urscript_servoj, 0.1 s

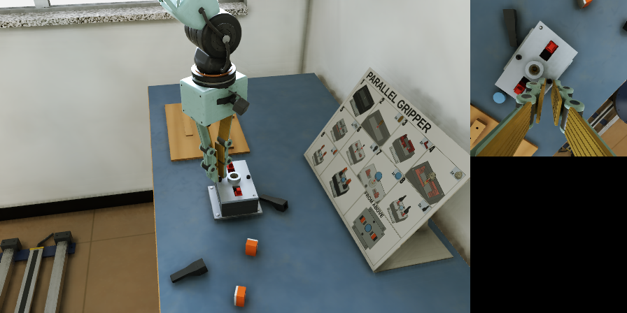R joints -18 37 106 0 37 79, 740 234 100, 0 0 -100, -87 -50 0, 13. Torso joints 22. Camera 628 -513 710, 16 78 -60, 98 -20 1
servoj([-0.3189, 0.6420, 1.8454, -0.0049, 0.6521, 1.3710])
rq_move(237)
set_torso([0.022])

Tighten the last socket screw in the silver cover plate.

servoj([-0.3167, 0.6392, 1.8548, -0.0037, 0.6445, 1.0275])
